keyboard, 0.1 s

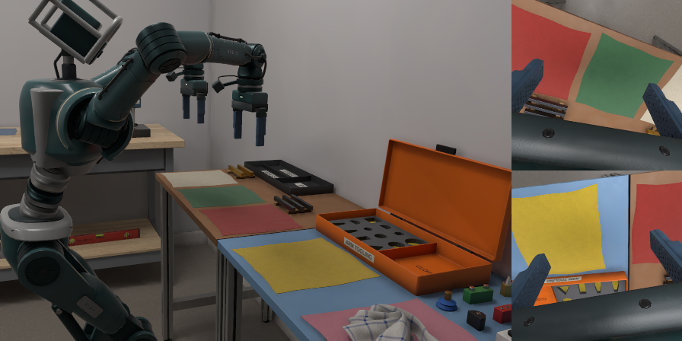R -12 217 1315, 0 100 0, -49 0 87, 110. L -196 211 1651, 0 100 0, -49 0 87, 110. Base. Camera 526, 1 23 97, 100 -3 0

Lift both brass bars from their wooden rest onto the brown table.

B 7 16 -0.3
